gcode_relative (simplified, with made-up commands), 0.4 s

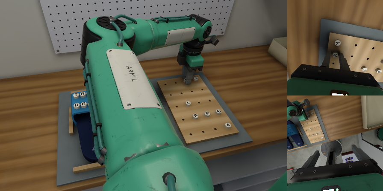R 489 -187 399, 0 0 -100, 0 -100 0, 110. L 694 27 36, 0 0 -100, -100 -10 0, 28. Camera 75 304 565, 71 -13 -69, -15 -99 3

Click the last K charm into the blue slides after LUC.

T1 G91 G1 X0.0 Y-0.1 Z0.0
T2 G91 G1 X0.5 Y0.0 Z0.0 A0.0 B0.0 C0.0 S0.2
